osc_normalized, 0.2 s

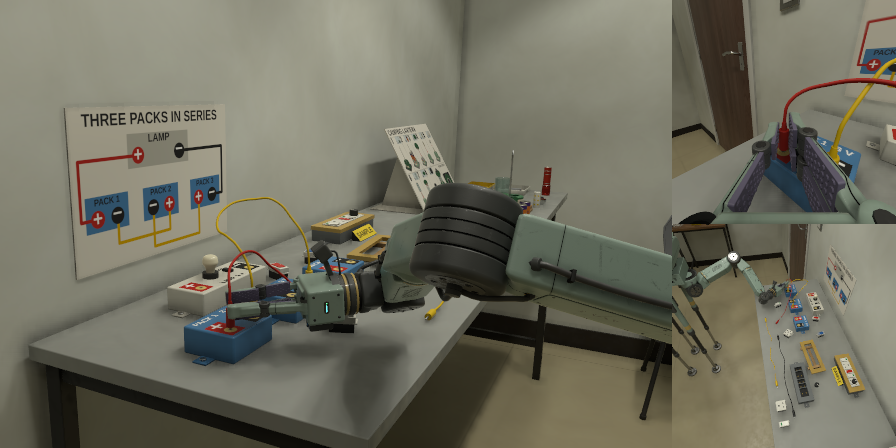R 902 8 75, 77 64 -7, 64 -77 2, 11. Base. Camera 404 722 388, 43 -88 -21, -90 -44 2

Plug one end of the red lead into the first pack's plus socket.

[0.002, -0.001, -0.034, 0.000, 0.000, 0.000, 1.00, 0.000, 0.000, 0.000]
